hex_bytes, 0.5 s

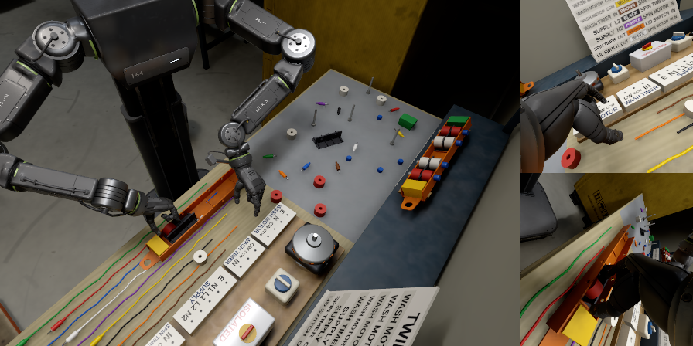R -252 833 456, 24 90 -35, 65 12 75, 35, tips 12 6 104, 12 71 106, 5 36 62, -8 34 55, -18 33 50. L -32 786 488, -15 93 -32, -76 10 65, 37, tips 13 -7 104, 12 -75 105, 5 -36 63, -8 -34 55, -18 -33 50. Base. Camera 1748, 1 79 61, 100 -1 0

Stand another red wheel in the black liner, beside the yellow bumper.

68A7737CA70BAC3B4196080481B8108008008008008008008008008008008008002E954A6CC85DA526639938007DE8008058397FE8007FF802801800811807801814800800800
